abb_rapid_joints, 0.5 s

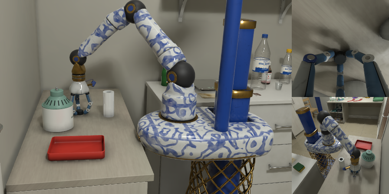R joints 56 42 29 100 -28 45 -116, 453 -274 796, 0 -1 -100, -21 98 -1, 35, tips 0 -26 146, 22 12 146, -22 12 146. Torso joints 465. Camera 434 1185 1310, -19 -94 -29, -98 19 3
MoveAbsJ [56.0,41.9,28.6,100.4,-27.6,44.7,-115.7], vmax, fine, tool0;
g_MoveTo 34.7;
Set_thumb [0.0,-26.2,146.2];
Set_index [21.6,12.1,146.2];
Set_middle [-22.0,12.1,146.1];
Set_torso [464.7];

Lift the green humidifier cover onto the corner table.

MoveAbsJ [59.7,31.4,31.9,107.4,-26.1,39.6,-117.3], vmax, fine, tool0;
g_MoveTo 68.9;
Set_thumb [0.0,-42.2,146.2];
Set_index [37.0,21.1,146.3];
Set_middle [-37.2,20.9,146.1];
